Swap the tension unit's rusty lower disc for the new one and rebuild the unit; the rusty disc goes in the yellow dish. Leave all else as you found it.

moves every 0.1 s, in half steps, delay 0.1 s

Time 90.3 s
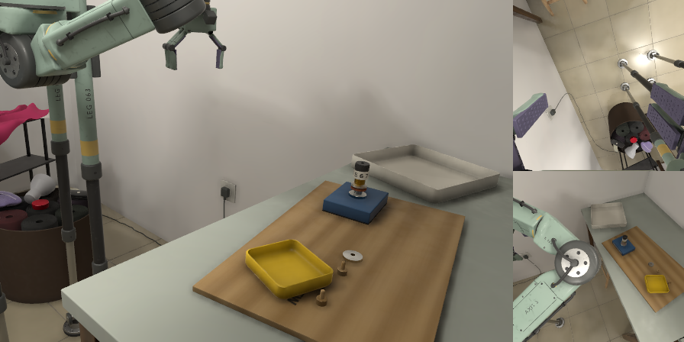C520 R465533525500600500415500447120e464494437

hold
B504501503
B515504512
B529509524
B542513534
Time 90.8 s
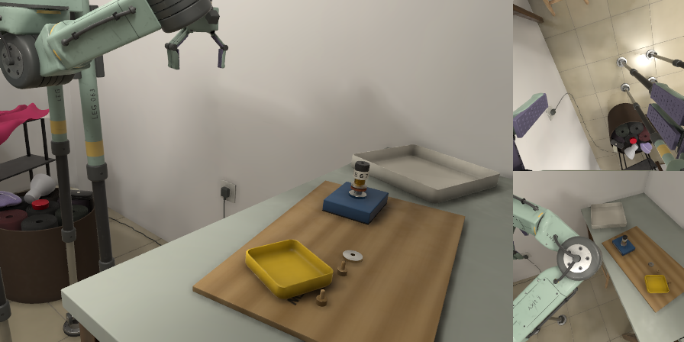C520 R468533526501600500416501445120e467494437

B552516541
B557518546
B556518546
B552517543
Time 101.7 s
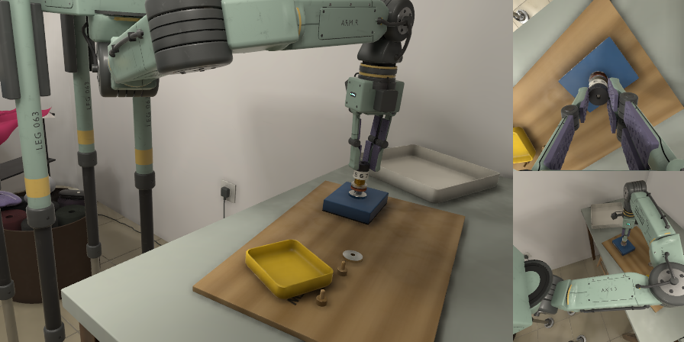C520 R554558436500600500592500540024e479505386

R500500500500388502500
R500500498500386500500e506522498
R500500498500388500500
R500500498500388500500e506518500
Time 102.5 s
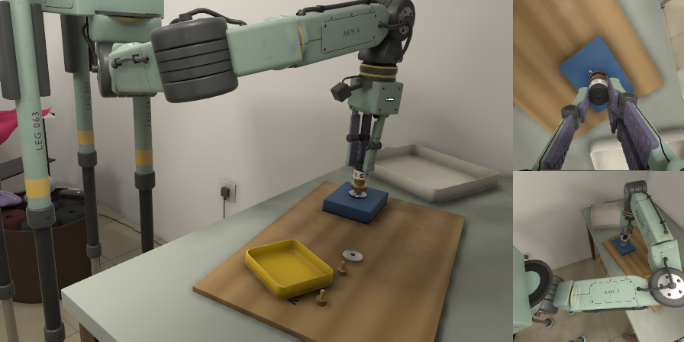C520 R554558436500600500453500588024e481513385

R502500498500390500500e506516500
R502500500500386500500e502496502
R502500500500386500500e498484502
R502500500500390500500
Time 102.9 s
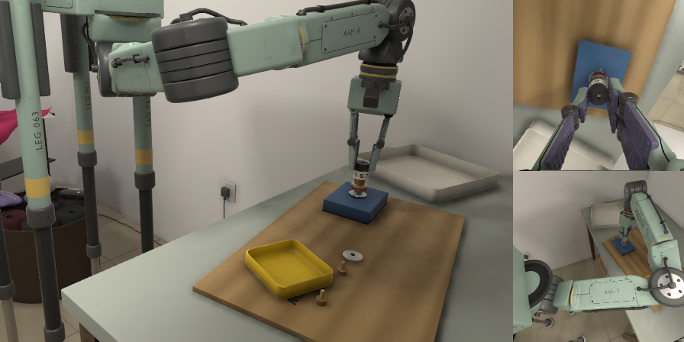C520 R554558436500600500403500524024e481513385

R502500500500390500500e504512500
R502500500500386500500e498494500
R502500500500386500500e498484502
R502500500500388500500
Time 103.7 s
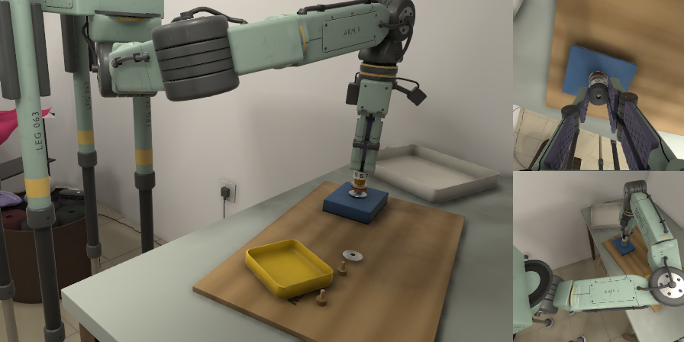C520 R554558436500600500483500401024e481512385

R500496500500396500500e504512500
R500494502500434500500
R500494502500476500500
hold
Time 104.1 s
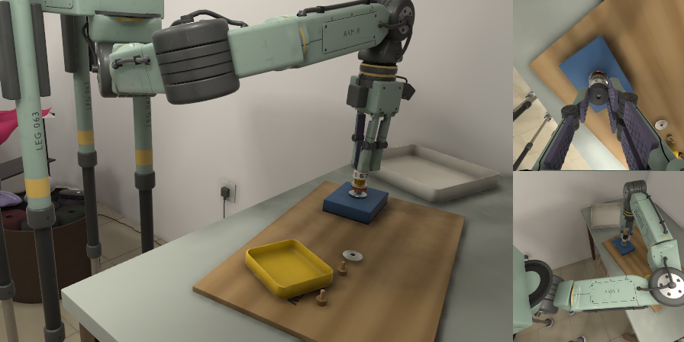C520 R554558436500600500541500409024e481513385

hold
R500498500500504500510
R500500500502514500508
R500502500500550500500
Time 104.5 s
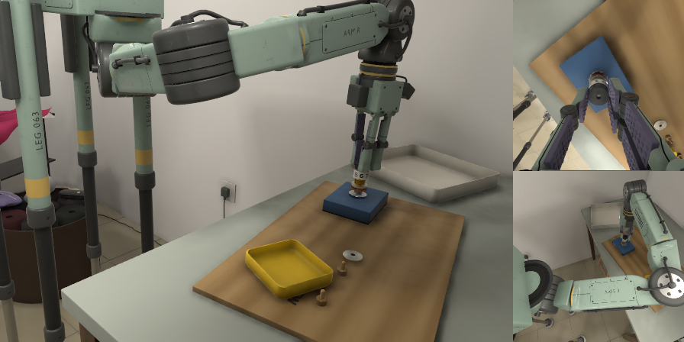C520 R554557436500600500540500408028e481513385

R500502500500588500500e496480502
R500500500500608500500
R500500500500610500500e494476502
R500502500500610500500
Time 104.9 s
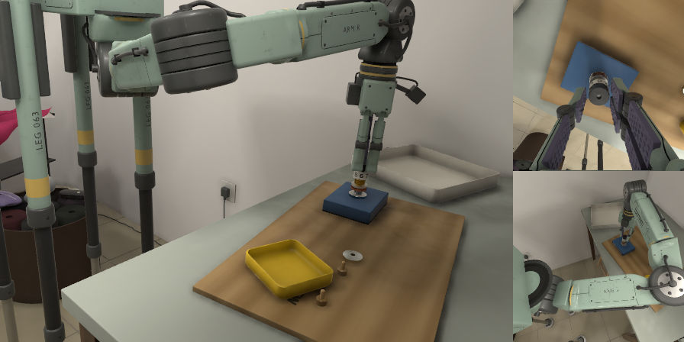C520 R554558436500600500488500401032e481510385

R502500500500610500500e496476504
R500500498500610500500
R500500498500610500500e492472504
R500500498500612500500
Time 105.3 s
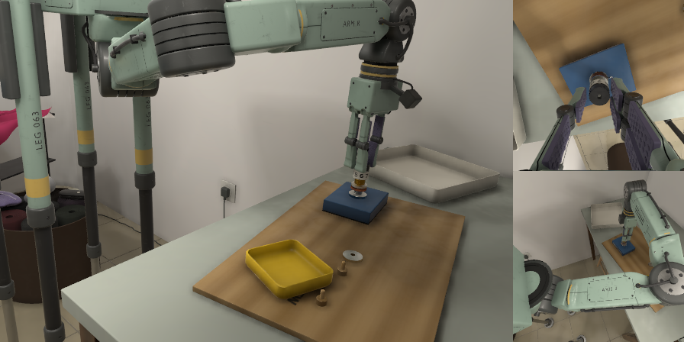C520 R554558436500600500414500449032e480506386

R500498500500612498500e492468506
R500500500500610500500
R500500500500612500500
R500500500500612500500e498494502
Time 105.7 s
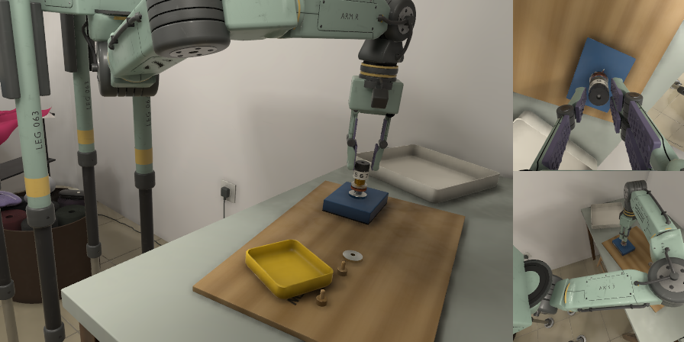C520 R554558436500600500404500529032e478500387

R500500498500610500500
R500500498500612500500e500502500
R500500500500610500500e500504498
R498500502500612500500
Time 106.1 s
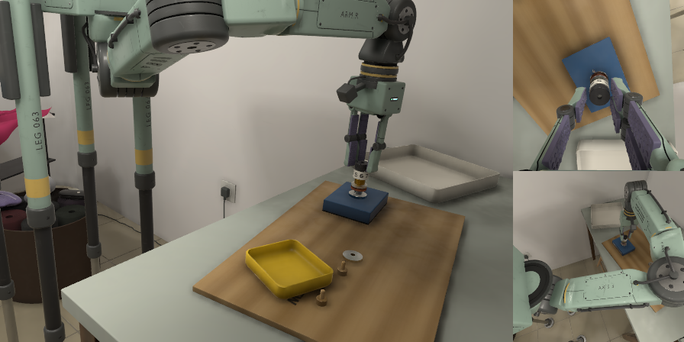C520 R554558436500600500455500589032e478498387

R498500500500610500500e500504498
R500500500500610500500
R500500500500612500500e500496502
R500500500500612500500e502504500
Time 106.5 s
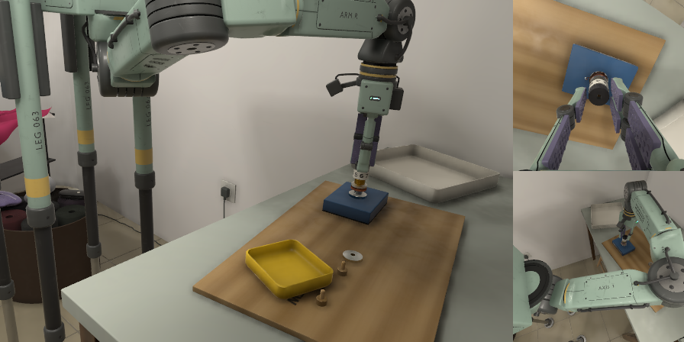C520 R554558436500600500534500594032e478499387

R500500500500610500500
R500500500500610500500e500500500
R498500500500612500500e502504500
R498500502500614500500
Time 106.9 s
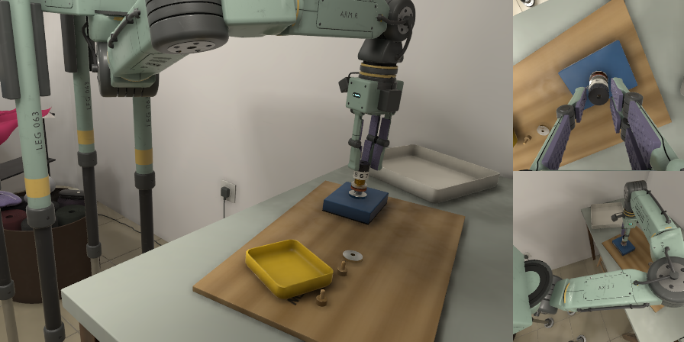C520 R554558436500600500587500549032e478498387

R500500500500612500500e500496502
R500500500500610500500e502502500
R500500500500604500481
R500500500500570500500
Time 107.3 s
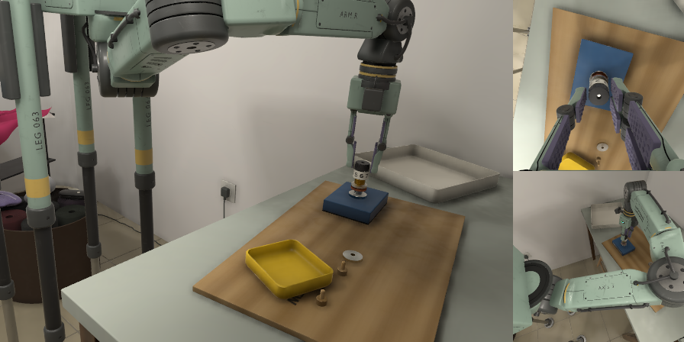C520 R554558436500600500595500469032e478498387

R500500502500522500500
R500500500500462500500
R500500500500414500500e504522494
R500500500500390500500
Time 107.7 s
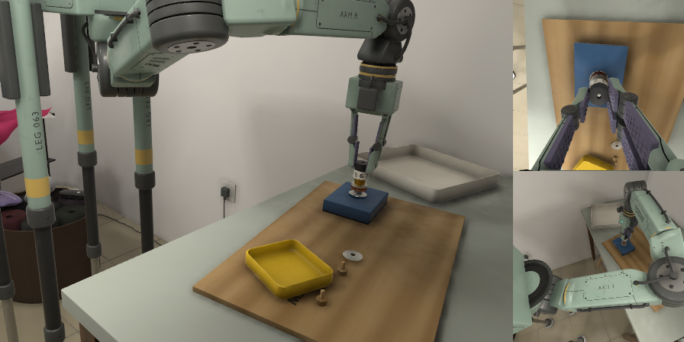C520 R554558436500600500591500459024e478498387

R500500500500386500500e506528494
R500500500500388500500
R500498500500388500500e506528494
R500498500500390500500
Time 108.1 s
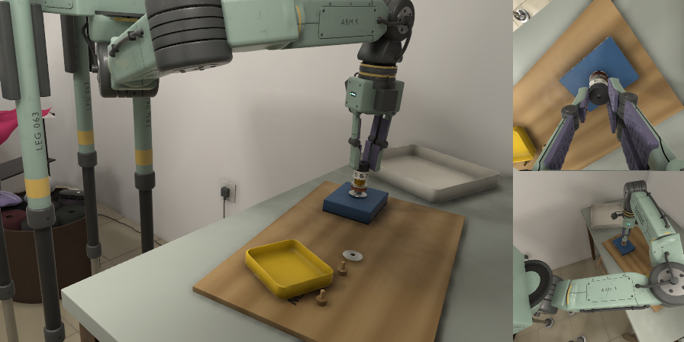C520 R554558436500600500592500540024e479504386

R500498500500388500500e508524498
R500498500500388502500
R500498500500386502500e508520500
R500498500500386502500
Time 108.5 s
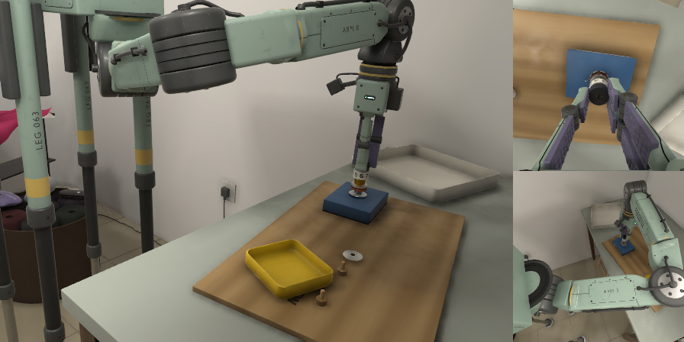C520 R554558436500600500533500594023e480510385

R500498500500388500500e506518500
R500498500500390500500e498494500
R500498500500388500500e498484502
R500498500500386500500e502496502
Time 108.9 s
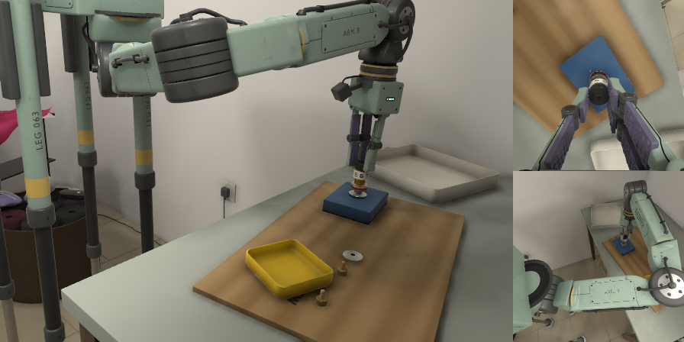C520 R554558436500600500453500588023e481513385

R500498500500390500500
R500498500500386502500e502496502
R500498500500388500500e500482504
R500498500500390500500
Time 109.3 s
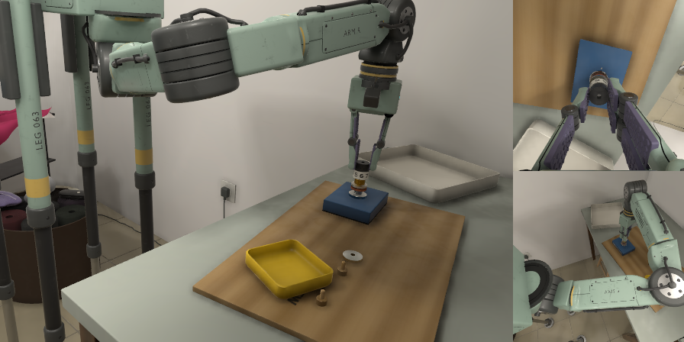C520 R554558436500600500403500526023e481513385

R500498500500386500500e504512500
R500498500500384500500e498494500
R500498500500388500500e498484502
R500498498500386500500e502496502
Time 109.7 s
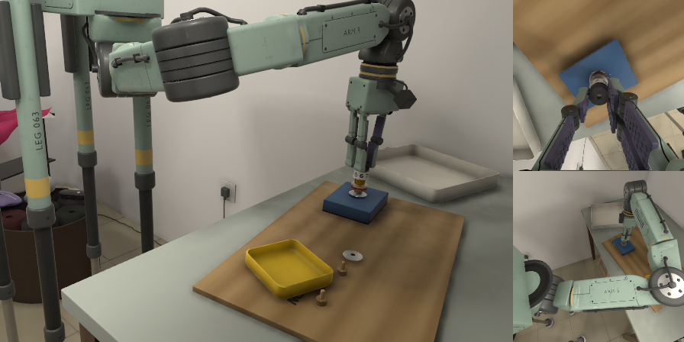C520 R554558436500600500416500446023e481512385

R500498498500388500500
R500498500500388500500e500498500
R502496500500390500500e496480502
R502496500500388500500
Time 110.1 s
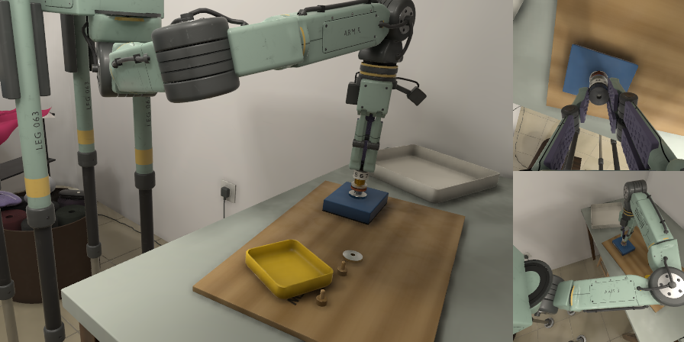C520 R554558436499600500483500401023e481513385

R502494500500396498500e504512500
R502494500500434498500
hold
hold
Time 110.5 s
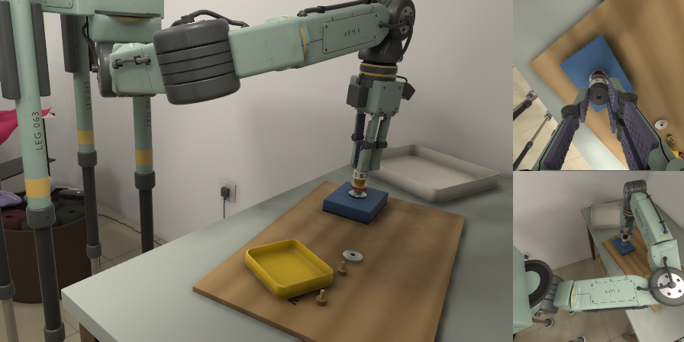C520 R554558436499600500542500409023e481513385

hold
R502496500500504498510
R502498500500514498508
R502500500500550498500e496488500
R500502500500588500500
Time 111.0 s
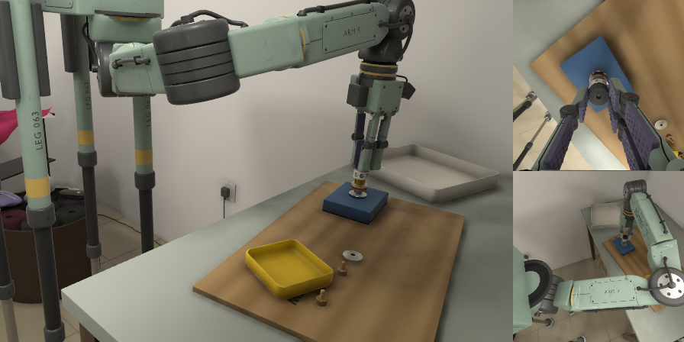C520 R554557436500600500538500408029e481513385

R500500500500606500500e494476502
R500500500500612500500
R500500500500612500500e496476504
R500502500500612500500
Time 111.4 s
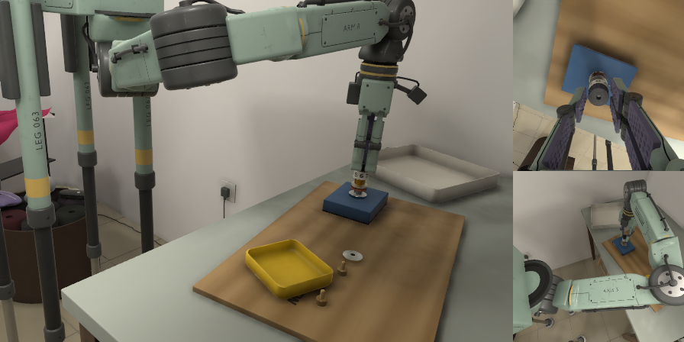C520 R554557436500600500468500405032e480509386

R500500500500610500500e494474504
R500500500500612498500
R500498498500612500500e492468506
R500500500500610500500
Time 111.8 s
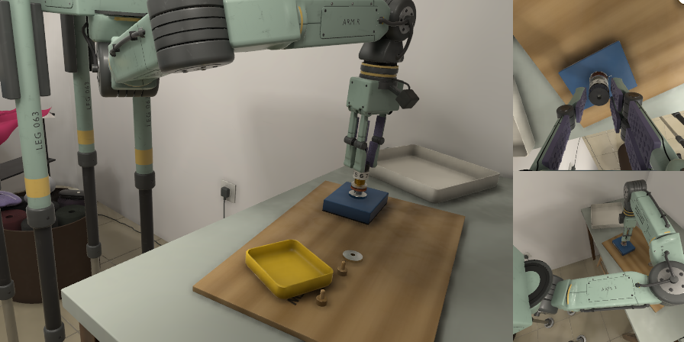C520 R554558436500600500414500449032e479504386

R500500498500610500500e492468508
R500500500500612500500e496488502
R500498500500614500500e500500500
R500500500500612500500
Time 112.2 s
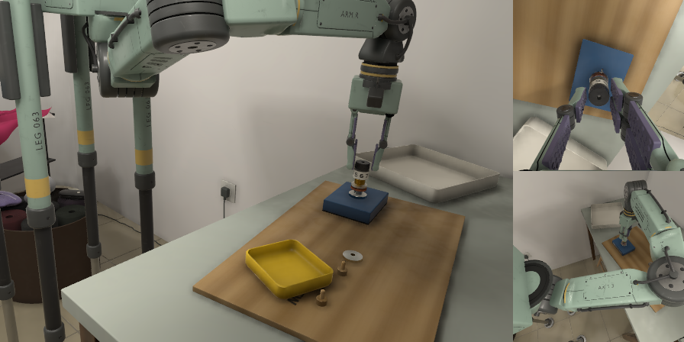C520 R554557436500600500407500538032e478498387

R500500500500608500500e500504498
R498500500500610500500
R500500500500610500500
R500500498498612500500e500502500
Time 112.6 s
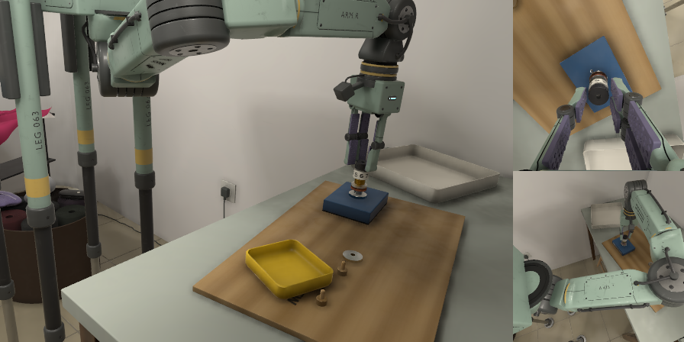C520 R554557436500600500464500593032e478499387

R500500500500610500500
R500500500500610500500
R498500500500610500500e500504498
R498500502500614500500
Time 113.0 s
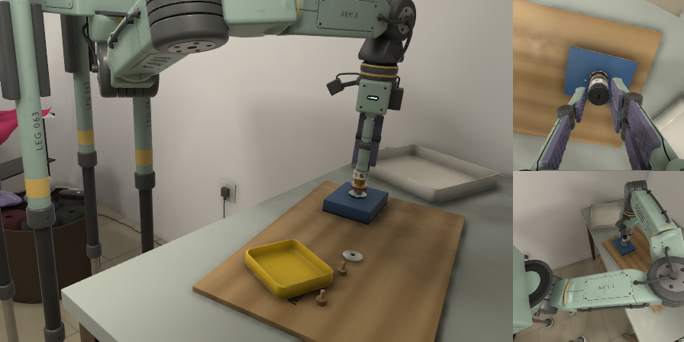C520 R554558436500600500543500590032e477498388

R500502500500612500500e498502498
R500500500500612500500e500502500
R500498500500612500500
R500500500500610500500e502502500
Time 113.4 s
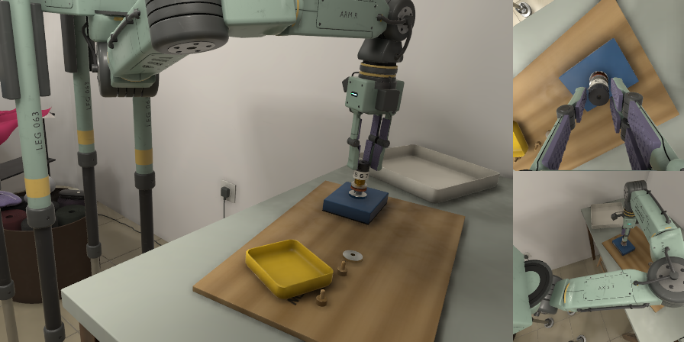C520 R554558436500600500596500529032e478499387

R500500500500610500500
R500500502500604500481
R500500500498570500500
R500500502500524500500
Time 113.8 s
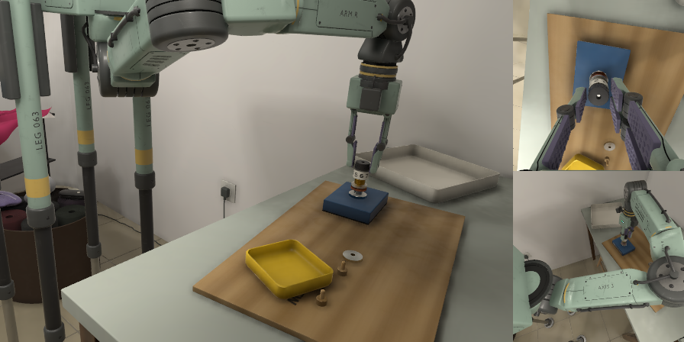C520 R554558436500600500588500452031e477497388

R500500500500462500500
R500500500500414500500
R500500500500392500500e506530492
R500500500502386500500
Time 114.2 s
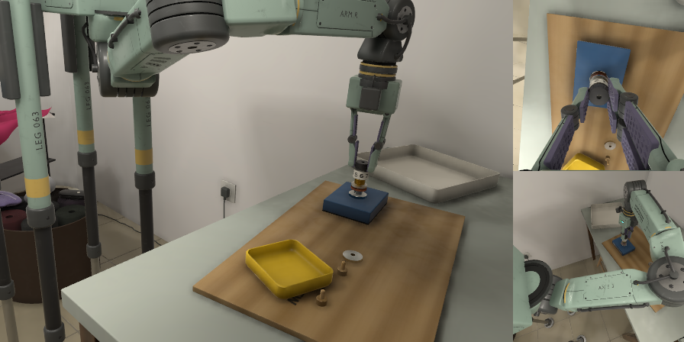C520 R554557436500600500591500459024e478499387

R500500500502386500500e506530494
R500500500500386500500
R500500500500388500500e506526496
R500500500500390500500
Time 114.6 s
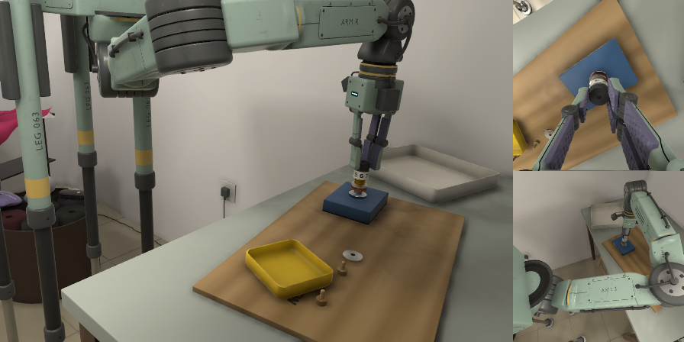C520 R554557436500600500587500550024e479506386

R500500500500390500500e508524498
R500500500500386502500
R500500500500388502500e508520500
R500500500500388500500
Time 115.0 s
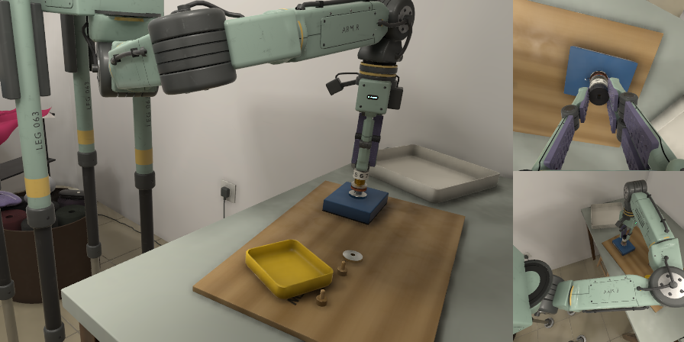C520 R554557436500600500523500597024e480511385

R500500500500388500500e500500500
R500500500500388500500e498484502
R500500500500388500500e500492502
R500500500500386500500
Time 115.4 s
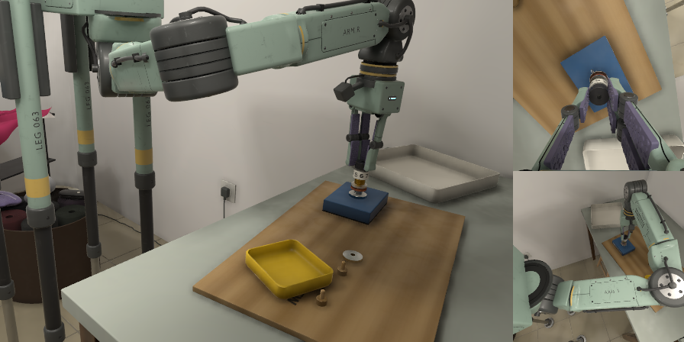C520 R554557436500600500445500583024e481512385

R500500500500388500500e502496502
R500500500500386500500e498484502
R500500500500390500500
R500500500498390500500e506516500
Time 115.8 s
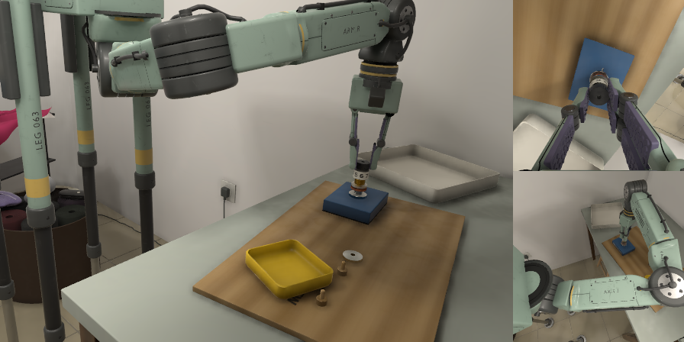C520 R554557436500600501401500514024e481511385

R500500500498386500500e502496502
R500500500500386500500e496480502
R500500500500388500500
R500500500500388500500e504512500
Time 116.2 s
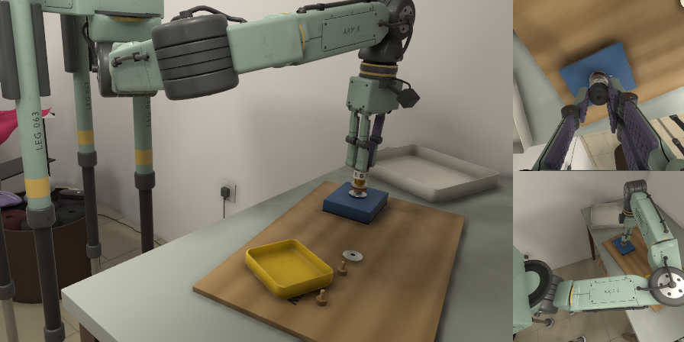C520 R554557436500600500422500438024e481511385

R500498500500386500500e502496502
R500498500500388500500e498484502
R500496500500386500500
R500494500500394500500e504510500
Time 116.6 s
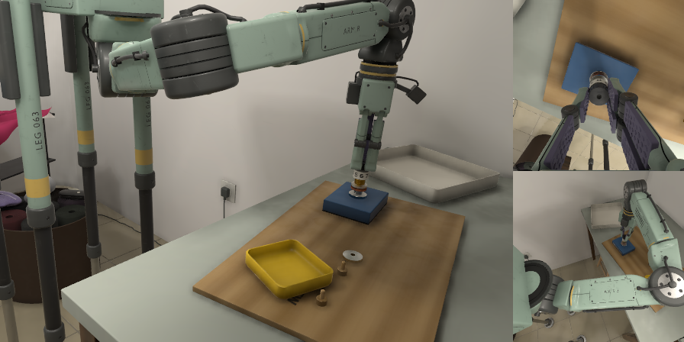C520 R554557436500600500492500400024e481511385

R500494500500432500500
R500494500500474500500
hold
hold
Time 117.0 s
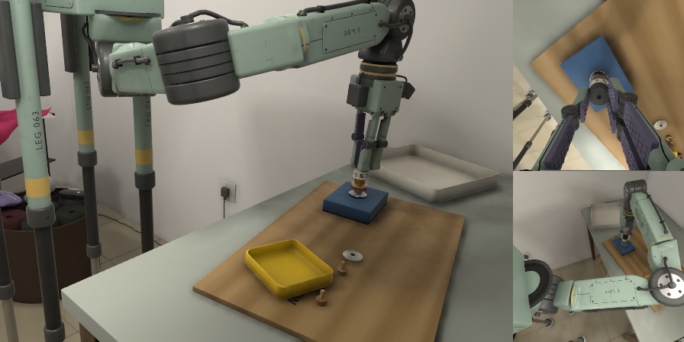C520 R554557436500600500542500409024e481513385

R500498500500504500510
R500500500500514500508
R500502500500550500500
R500502500500588500500e496482502
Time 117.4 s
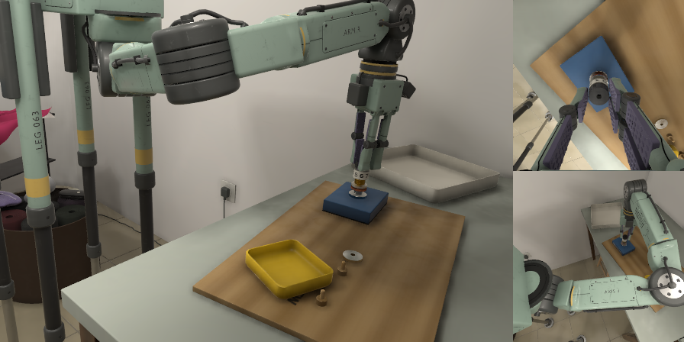C520 R554557436500600500538500407031e481513385

R500500500500608500500
R500500500500610500500e496474504
R502500500500612500500
R502500500500610500500e494472504
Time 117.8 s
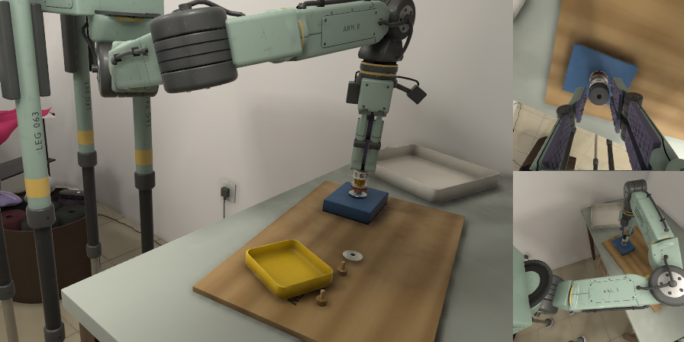C520 R554557436500600500468500405032e480509386

R500500500500612500500
R500500498500612500500e492472504
R500500498500612500500
R500500500500610500500e492470506
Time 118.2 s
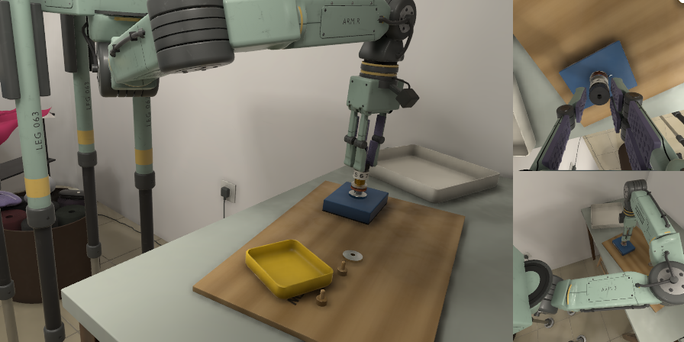C520 R554557436500600500409500459032e479504386

R500500500500612500500
R500500500500612500500e494486502
R500500498500610500500e500500500
R500500498500610500500
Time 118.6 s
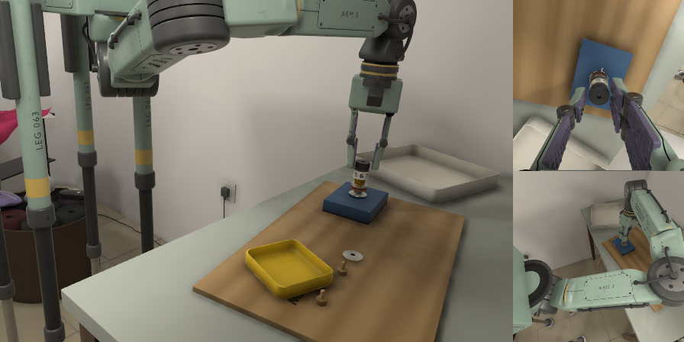C520 R554557436500600500408500538032e478499387

R500500500500612500500e500504498
R498500500500612500500
R498500500500610500500e500496502
R500500500498610500500e502504500
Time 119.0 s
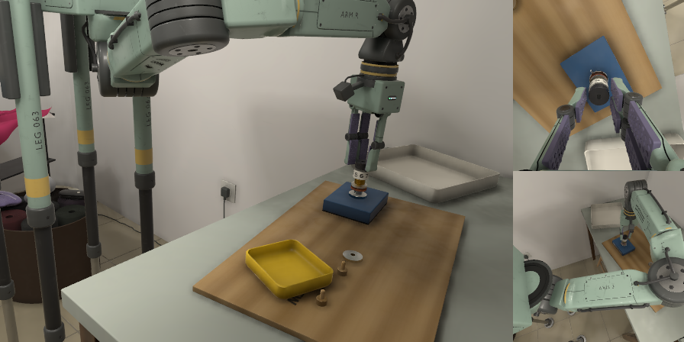C520 R554557436500600500465500594032e478499387

R500500500500610500500
R500500500500608500500
R498500500500610500500e500500500
R500500502500610500500
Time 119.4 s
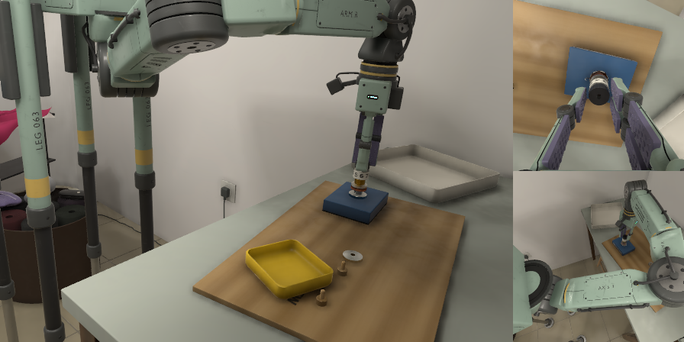C520 R554557436500600500544500590032e477498388

R500500500500610500500e500504498
R500500500500612500500e500504498
R500500502500612500500
R500500500500612500500e500502500
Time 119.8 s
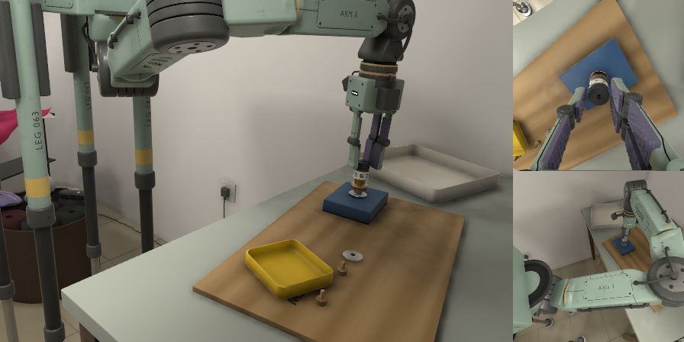C520 R554557436500600500595500530032e478498387

R500498500500610500500
R500500500500602500481
R500500500500568500500
R500500502500524500500
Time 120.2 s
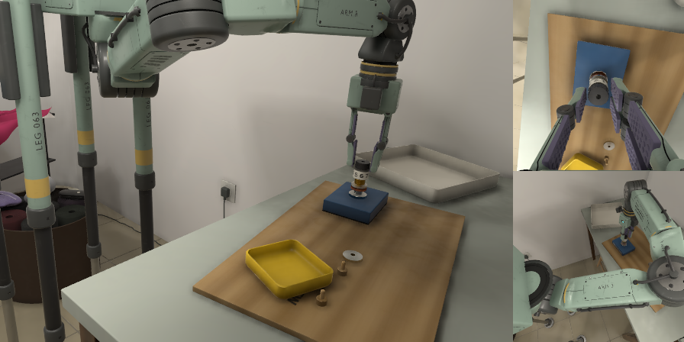C520 R554557436500600500588500452030e477497388

R500500500500464500500
R498500500500414500500
R498500500500392500500e504530490
R500500500500386500500
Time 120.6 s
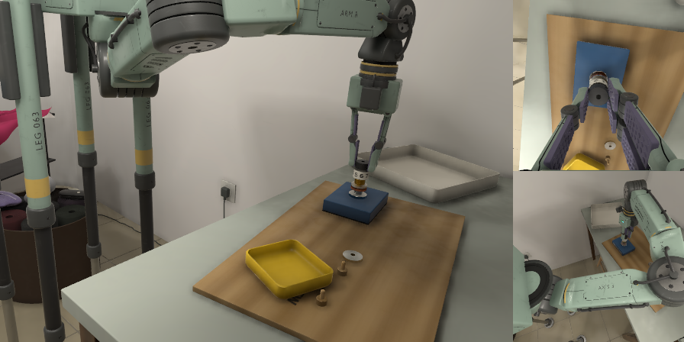C520 R554557436500600500591500459024e478499387

R500500500500386500500e506528494
R500500500500388500500
R500500500500388500500e506526496
R500500500500388500500
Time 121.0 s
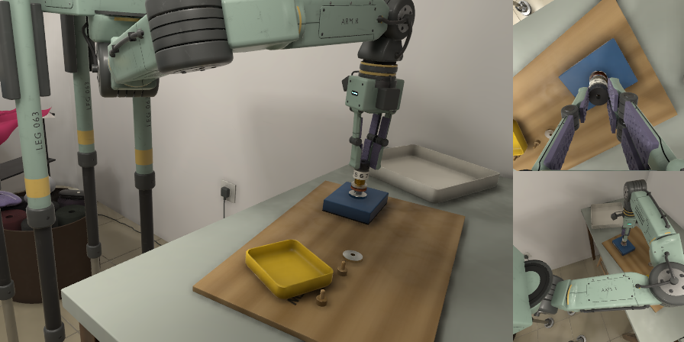C520 R554557436500600500587500549024e479506386

R500500498500386500500e506522498
R500500498500388502500
R500500498500390500500e504518498
R500500500500388500500
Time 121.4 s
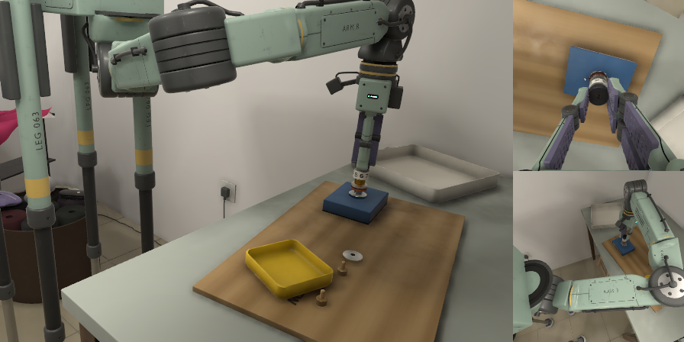C520 R554557436500600500523500597024e480511385

R500500500500388500500e500492502
R502500500500386500500e498486502
R502500500498388500500
R502500500500388500500e506516500
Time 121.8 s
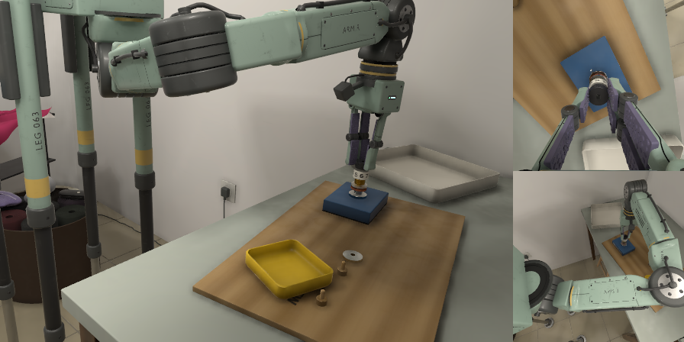C520 R554557436500600500444500583024e481511385

R502500500500390500500e500490502
R502500500500386500500e498484502
R502500500500388500500
R502500500500390500500e506516500
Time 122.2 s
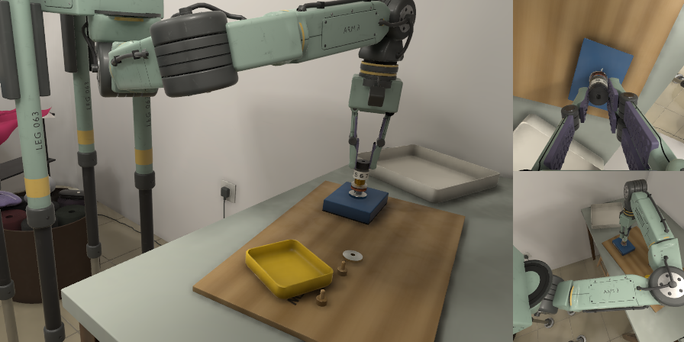C520 R554557436500600500401500514024e481511385

R502500500500386500500e500490502
R502500500500388500500e498484502
R500500500500388500500
R500500502500388500500e506518500
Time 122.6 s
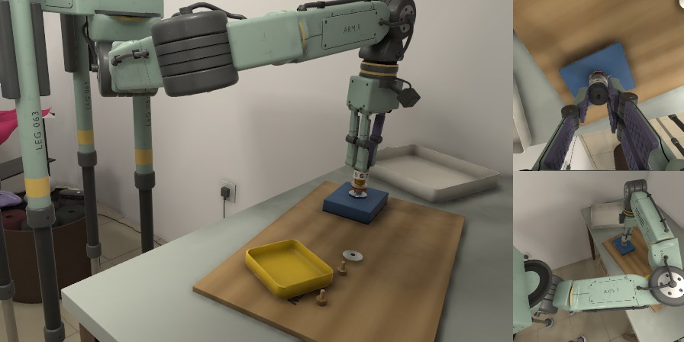C520 R554557436500600500416500446024e481511385

R500498502500388500500e498488502
R500498502500388500500e496480502
R500496500500388500500
R500496500500396500500e506516500
